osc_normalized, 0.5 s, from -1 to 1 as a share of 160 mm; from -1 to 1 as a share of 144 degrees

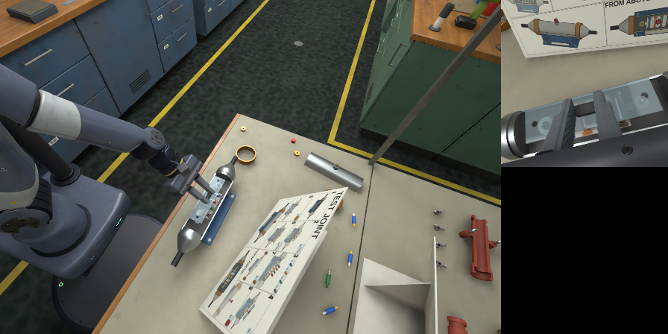R 436 221 132, 70 -2 -71, -4 -100 -1, 23. Base. Camera 620 -65 785, -13 55 -83, 94 34 8

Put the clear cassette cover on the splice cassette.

[-0.004, -0.006, -0.027, -0.002, 0.001, -0.003, 0.62, 0.000, 0.000, 0.000]
